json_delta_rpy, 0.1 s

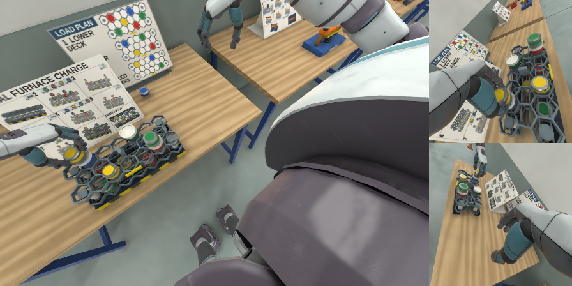R 520 -389 325, 0 -1 -100, 56 83 -1, 67, tips 22 14 153, 34 101 155, 9 102 155. L 542 217 191, 0 0 -100, -50 87 0, 41, tips 22 -27 153, 34 -88 155, 9 -88 155. Base. Head -38 64. Camera 109 -38 651, 34 -27 -90, -62 -79 0

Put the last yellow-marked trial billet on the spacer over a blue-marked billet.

{"left": {"position": {"x": -0.3, "y": -0.2, "z": -3.4}, "grip": 0.22, "thumb": {"thumb_x": -2.0, "thumb_y": 11.5, "thumb_z": 3.9}, "index": {"index_x": 1.2, "index_y": -6.2, "index_z": 2.3}, "middle": {"middle_x": -0.3, "middle_y": -6.3, "middle_z": 3.3}}}
